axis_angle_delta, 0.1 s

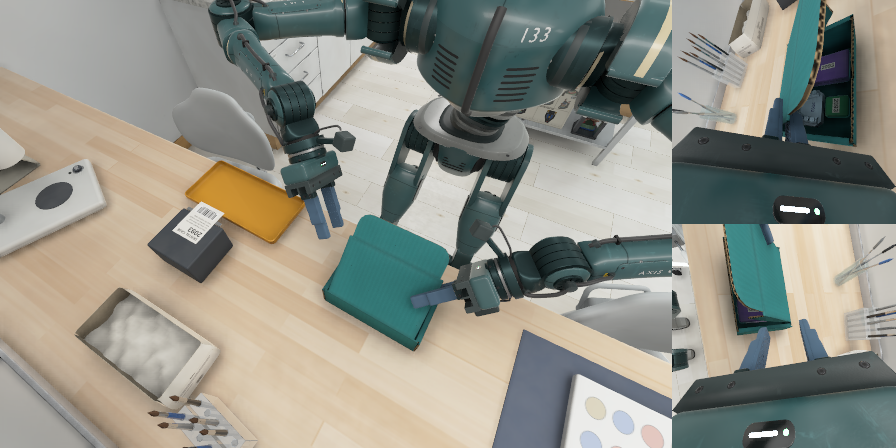R 480 -117 173, 41 53 -74, 87 2 50, 42. L 502 69 109, 48 -72 -51, -71 3 -71, 6. Base. Camera 730 66 646, -45 -31 -83, -50 86 -5

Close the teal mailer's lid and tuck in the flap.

right position: -0.4 1.8 2.1; rotation: -0.60 0.76 -0.23 9.5; gripper: 4.6
left position: 0.0 0.1 -0.1; rotation: -0.90 0.35 0.27 0.5; gripper: 0.0
